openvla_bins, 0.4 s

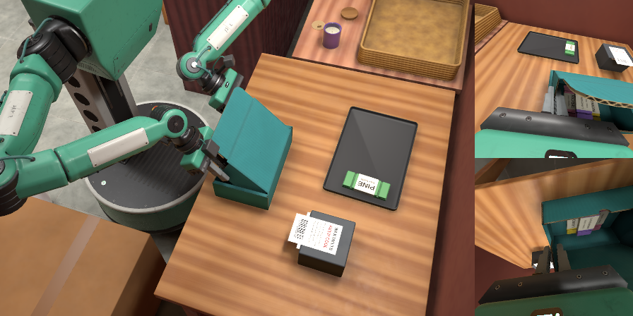R -31 38 1162, 61 58 55, 31 -81 50, 14. L 48 -130 1259, 81 52 28, -34 80 -49, 2. Base. Camera 1103, -7 -55 -83

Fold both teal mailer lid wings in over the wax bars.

113 118 121 128 128 128 33 128 128 128 128 127 128 0 128 128 128
